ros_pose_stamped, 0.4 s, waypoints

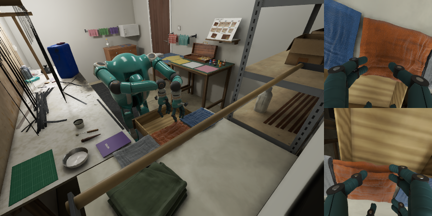R 502 71 915, 14 1 -99, -31 95 -3, 47, tips 0 -32 146, 12 32 147, -12 31 147. L 610 120 919, 21 -3 -98, 29 -95 9, 45, tips 0 32 146, 12 -31 147, -12 -30 147. Base. Camera 1284 -378 1554, -74 40 -54, 51 86 -5
right_pose: {position: {x: 0.5022, y: 0.0713, z: 0.9148}, orientation: {x: -0.159, y: 0.985, z: -0.006, w: 0.072}}
right_gripper: {position: 0.0466}
right_thumb: {thumb_x: 0.0000, thumb_y: -0.0321, thumb_z: 0.1455}
right_index: {index_x: 0.0115, index_y: 0.0318, index_z: 0.1465}
right_middle: {middle_x: -0.0115, middle_y: 0.0313, middle_z: 0.1466}
left_pose: {position: {x: 0.6105, y: 0.1204, z: 0.9194}, orientation: {x: 0.983, y: 0.153, z: 0.100, w: 0.031}}
left_gripper: {position: 0.0451}
left_thumb: {thumb_x: 0.0000, thumb_y: 0.0318, thumb_z: 0.1458}
left_index: {index_x: 0.0115, index_y: -0.0307, index_z: 0.1467}
left_middle: {middle_x: -0.0115, middle_y: -0.0303, middle_z: 0.1469}
base: {forward: 0.0000, left: 0.0000, turn_left: 0.000}

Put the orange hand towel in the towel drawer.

right_pose: {position: {x: 0.5049, y: 0.0886, z: 0.9115}, orientation: {x: -0.145, y: 0.987, z: -0.007, w: 0.071}}
right_gripper: {position: 0.0461}
right_thumb: {thumb_x: 0.0000, thumb_y: -0.0319, thumb_z: 0.1455}
right_index: {index_x: 0.0115, index_y: 0.0316, index_z: 0.1465}
right_middle: {middle_x: -0.0115, middle_y: 0.0310, middle_z: 0.1466}
left_pose: {position: {x: 0.6222, y: 0.1132, z: 0.9132}, orientation: {x: 0.995, y: 0.071, z: 0.071, w: -0.011}}
left_thumb: {thumb_x: 0.0000, thumb_y: 0.0312, thumb_z: 0.1459}
left_index: {index_x: 0.0115, index_y: -0.0309, index_z: 0.1468}
left_middle: {middle_x: -0.0115, middle_y: -0.0305, middle_z: 0.1469}
base: {forward: 0.0005, left: 0.0000, turn_left: 0.000}
